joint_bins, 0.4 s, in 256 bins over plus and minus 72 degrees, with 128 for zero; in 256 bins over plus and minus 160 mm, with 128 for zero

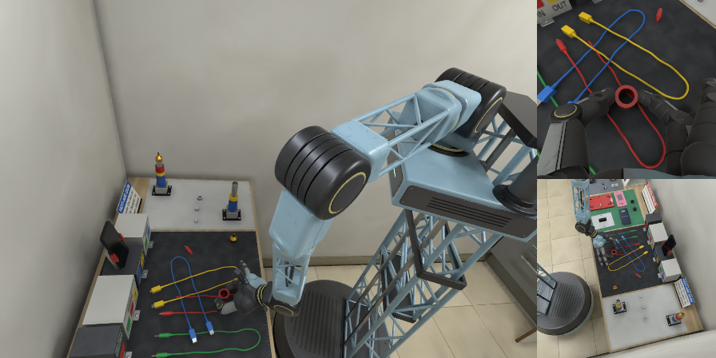R joints -53 89 -1 104 58 -49 107, 519 290 819, 67 -20 -72, -29 -96 -1, 30, tips 0 -28 175, 30 115 165, 0 26 178, -30 115 165. Torso joints 867. Camera 399 788 1752, 9 -77 -63, -96 -24 16

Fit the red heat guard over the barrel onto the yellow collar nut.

136 119 123 145 111 124 139 26 128 128 128 128 121 133 128 128 128 128 121 133 127
